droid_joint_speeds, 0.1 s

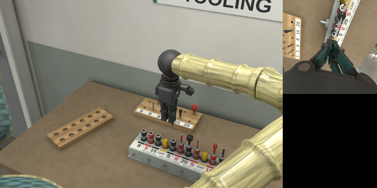R joints 138 61 43 112 -71 -80 -18, 656 -380 205, 0 0 -100, -86 52 0, 3. Torso joints 623. Base. Camera -268 -241 942, 83 -4 -56, -5 -100 -2

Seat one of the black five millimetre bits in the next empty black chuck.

[-0.01, 0.05, -0.05, 0.07, -0.07, 0.06, 0.03, 1.00, 0.000, 0.000, 0.000, 0.00]
